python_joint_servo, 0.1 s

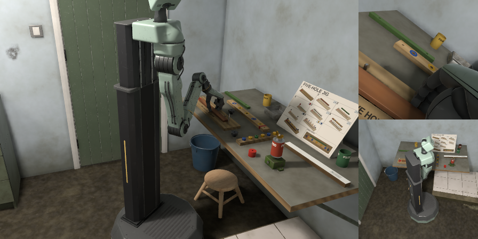R joints -97 9 124 -24 -101 31, 86 494 37, -1 3 -100, 57 82 2, 28, tips 20 32 149, 30 79 150, 8 79 149, -14 52 67. Torso joints 558. Base. Camera 936 -1196 854, -50 75 -43, 83 56 2
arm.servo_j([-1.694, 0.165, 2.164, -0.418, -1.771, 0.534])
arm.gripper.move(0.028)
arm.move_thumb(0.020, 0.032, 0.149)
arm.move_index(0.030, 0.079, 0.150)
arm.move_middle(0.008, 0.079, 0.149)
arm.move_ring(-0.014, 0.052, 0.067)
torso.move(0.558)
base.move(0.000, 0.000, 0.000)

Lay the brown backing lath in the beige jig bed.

arm.servo_j([-1.695, 0.164, 2.164, -0.418, -1.770, 0.534])
arm.gripper.move(0.015)
arm.move_thumb(0.019, 0.031, 0.149)
